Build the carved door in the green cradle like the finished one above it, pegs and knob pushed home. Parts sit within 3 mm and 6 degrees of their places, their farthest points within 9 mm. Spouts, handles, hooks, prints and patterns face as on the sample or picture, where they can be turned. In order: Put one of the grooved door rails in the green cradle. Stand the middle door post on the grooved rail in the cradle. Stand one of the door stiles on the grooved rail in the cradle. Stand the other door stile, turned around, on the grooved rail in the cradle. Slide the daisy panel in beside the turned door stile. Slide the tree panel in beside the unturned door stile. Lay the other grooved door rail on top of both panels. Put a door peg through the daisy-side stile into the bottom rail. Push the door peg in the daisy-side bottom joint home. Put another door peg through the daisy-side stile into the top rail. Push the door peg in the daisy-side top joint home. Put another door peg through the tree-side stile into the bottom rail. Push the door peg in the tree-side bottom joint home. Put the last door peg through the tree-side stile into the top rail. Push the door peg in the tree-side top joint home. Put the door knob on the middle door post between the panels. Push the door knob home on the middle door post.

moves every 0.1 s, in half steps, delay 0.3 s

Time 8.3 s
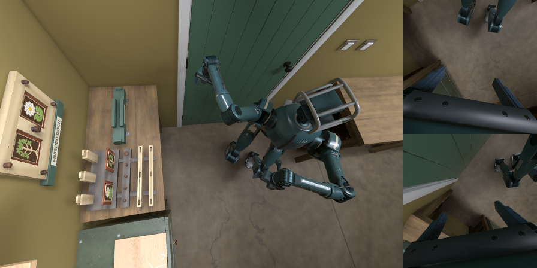C569 R535739414501600499588499453110e559689343 L616742270500600501588500453110e688699256

hold
R500496500 L500496500
R500488500e500488500 L500488500e500488500
R500476500e500474500 L500476500e500474500
R500464500e500462500 L500464500e500462500
R500454500e500458500 L500454500e500458500
R500444500e501454502 L500444500e499452503
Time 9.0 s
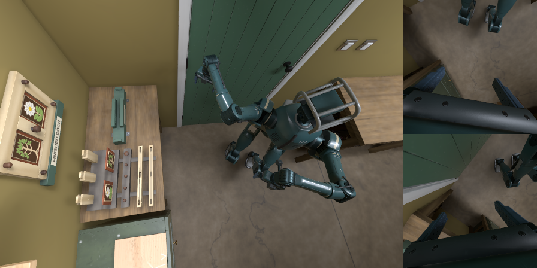C569 R535737414501600499588499453110e559688343 L616740270500600501588500453110e688698256

R500450500e501454502 L500450500e499454503
R500456500e500456500 L501456502e500456500
R500456500e500456500 L500456500e500456500
R500458500e500456500 L500458500e500456500
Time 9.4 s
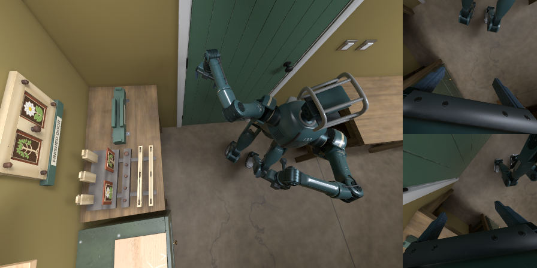C569 R535727414501600500588499453110e559679343 L616730270500600501588500453110e688689256

R500458500e500458500 L500458500e500458500
R500458500e500458500 L500458500e500458500
R500460500e500458500 L500460500e500458500
R500460500e500458500 L500460500e500458500
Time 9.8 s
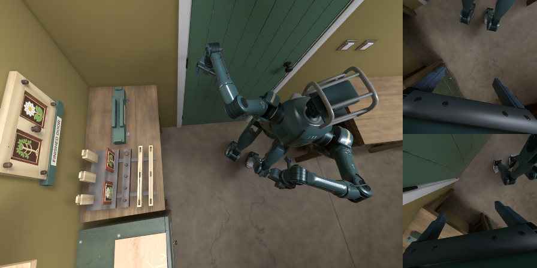C569 R535718414501600499588499453110e559670343 L616721270500600501588500453110e688680256

R500460500e500458500 L500460500e500460500
R500460500e500460500 L500458500e500460500
R500460500e500460500 L500460500e500460500
R500460500e500460500 L500460500e500460500
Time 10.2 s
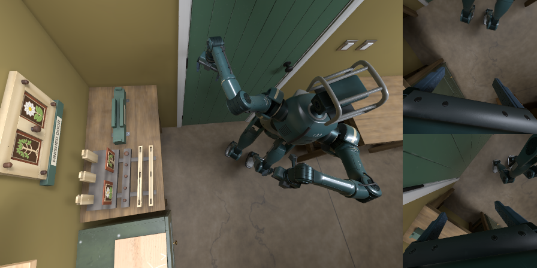C569 R535709414501600499588499453110e559661343 L616712270500600501588500453110e688671256

R500460500e500460500 L500460500e500460500
R500462500e500460500 L500462500e500460500
R500466500e497462499 L500466500e499462498
R500476500e497468499 L500478500e500470496
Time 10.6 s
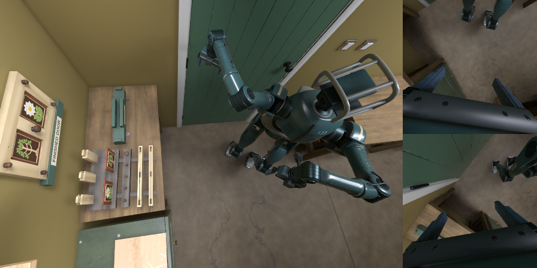C569 R535701414501600499588499453110e559653343 L616703270500600501588500453110e688662256

L500490500
hold
hold
hold
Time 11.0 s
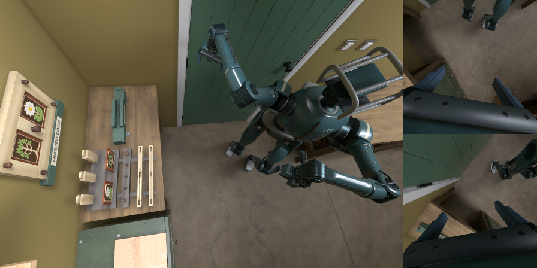C569 R535694414501600499588499453110e559645343 L616697270500600501588500453110e688655256

R500498500
hold
R501500502
R504500505501504502500
R509500511503508501500e491510500
R514500518503512503500e485520500
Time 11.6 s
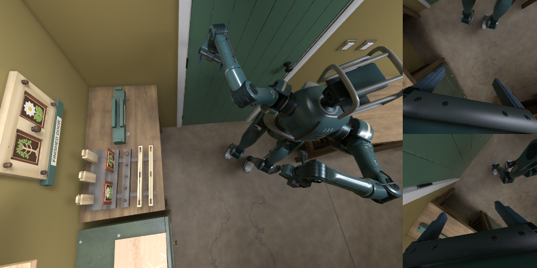C569 R535695414501600499588499453110e559645343 L616697270500600501588500453110e688655256

R518500525505514507500e481524502
R523496532508518508500e477528503
R529492535511522510500e474536505
R535488539515524513500e471542508
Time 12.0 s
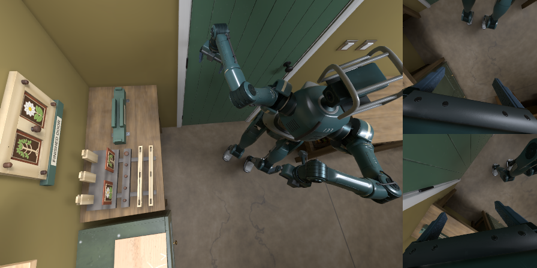C569 R537695416500600501586501449110e557646343 L616697270500600501588500453110e688654256

R539482544518526516500e470546511
R541470548523528518500e468552516
R543460549529528522500e467558519
R547446547537528525500e467562524
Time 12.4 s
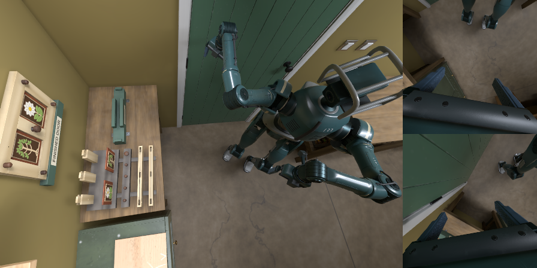C569 R543693423493599509577512437110e552654344 L616697270500600501588500453110e688654256

R552432543545526528500e468564532
R550416535552524529500e471566537
R548402525559520531500e473566543
R544392511565516528500e477564552
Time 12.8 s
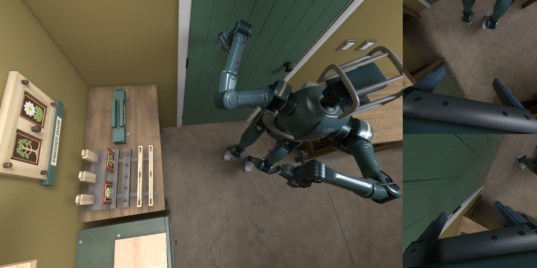C569 R552685433482593532559537428110e545665349 L616697270500600501588500453110e688654256

R538386496570514526500e482564554
R529382483571514521500e485564559
R520384471570512519500e490558566 Le500500500
R512390462565510517500e493550569
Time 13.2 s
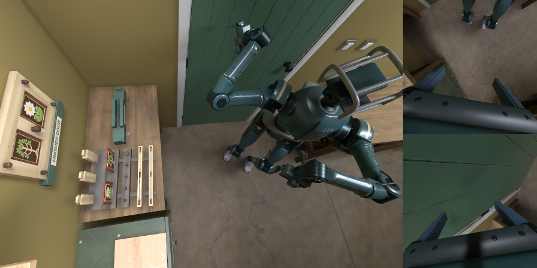C569 R562665438472566570537575445110e540679358 L616697270500600501588500453110e688654256

R502396455560510517500e499542572
R492402451555508520500e504534577
R484408448550506519500e507524580
R479414444548504520500e512514576
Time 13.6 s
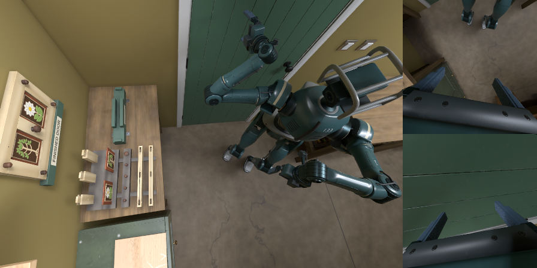C569 R567641433473519594521597487110e538691371 L616697270500600501588500453110e688655256

R479420437546502519500e514502570
R480430435541498519500e515492568
R482438434538496516500e517482567
R487444436533496516500e518470560
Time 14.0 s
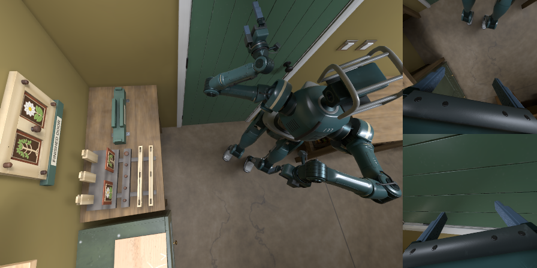C569 R564621422479479595508597523110e539696387 L616697270500600501588500453110e688654256

R494452437529496516500e519460548
R500458436527496516500e514454542
R507460436524496515500e518448536
R510464434521494517500e518440525
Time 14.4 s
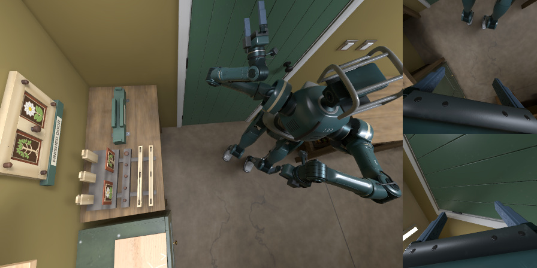C569 R560607408482451585496587549110e543692401 L616697270500600501588500453110e688654256

R515466430521490517500e512440512
R514470422521488517500e511438500
R515474419520488515500e510438493
R514478417519486513500e509440485
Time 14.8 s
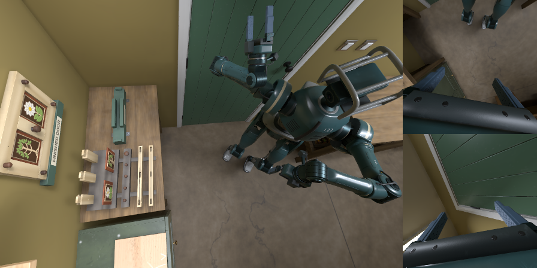C569 R561599395487435575484576563110e546681409 L616697270500600501588500453110e688654256

R513482416519482513500e506444478
R512488414519480513500e505448472
R512494414518482512500e502454466
R513498416517482510500e503458462
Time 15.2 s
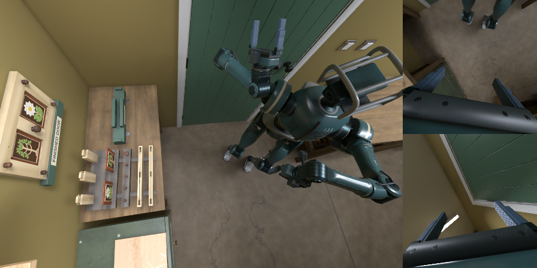C569 R564593378488423563470563571110e548668407 L616697270500600501588500453110e688655256

R512502418516480506500e502462460
R510504423514480507500e501468458
R510508430513480505500e501474458
R510510434512482503500e500478461
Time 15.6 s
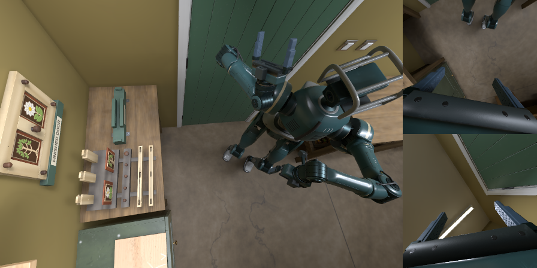C569 R567592360487415551454550574110e549658400 L616697270500600501588500453110e688654256

R509512441510484502500e501482462
R508512448508486503500e500486465
R507510456508486503500e500490470
R505510463507488501500e499492474
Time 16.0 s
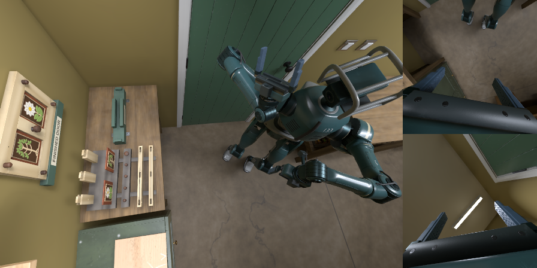C569 R569593345484410540442541571110e549652392 L616697270500600501588500453110e688654256

R504508470506492499500e499496478
R503506477504494500500
R502504486503496501500
hold
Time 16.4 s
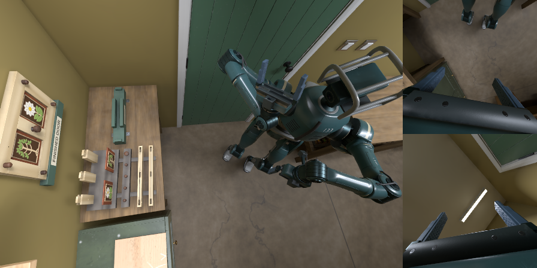C569 R570595335482407533435537566110e549650385 L616697270500600501588500453110e688654256

R501502497500498500500
hold
R500500500
hold
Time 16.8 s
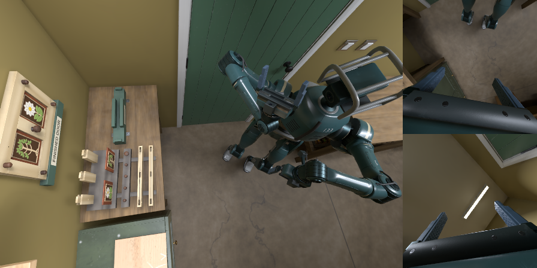C569 R571596331481407531433535565110e549649383 L616697270500600501588500453110e688654256

hold
hold
B503500497
B509499491
B517497484
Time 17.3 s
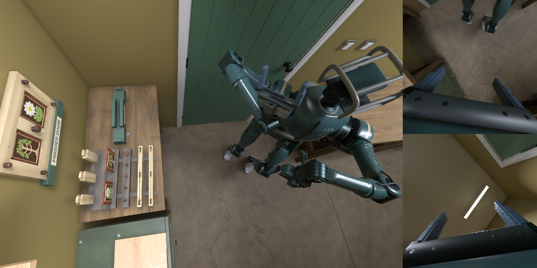C569 R571596331481407531432535565110e549649382 L616697270500600501588500453110e688654256

B525496477
B533495471
B540494465
B546493459
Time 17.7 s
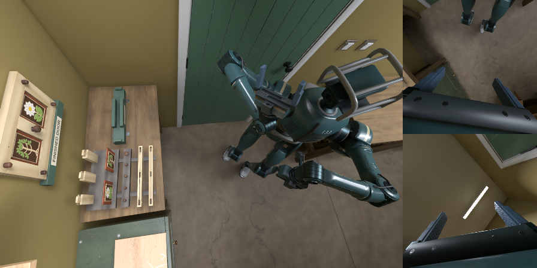C569 R567596331482407531434535567110e548649383 L611697268500600500587500450110e684654253

B551491453
B556490448
B561489444
B565488440
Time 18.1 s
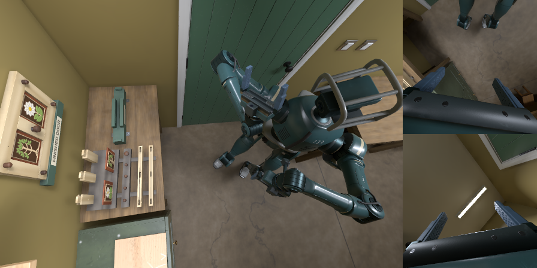C569 R554596328485407533442535573110e541649382 L590697261500600500581500441110e664654239

B568487437
B570487435
B572487433
B573486432
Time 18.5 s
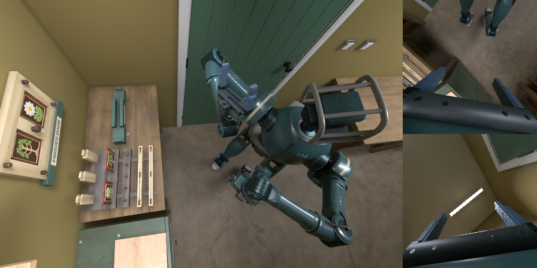C569 R534596328491407535455535582110e530649383 L558697256500600501570500428110e628654223

B573486432
B573486433
B571487435
B569487437
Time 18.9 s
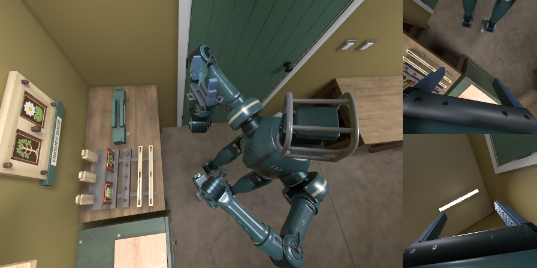C569 R511596332498407536472535589110e518649387 L521697256500600500554500416110e583654210

B566488439
B562489442
B558490447
B553491452
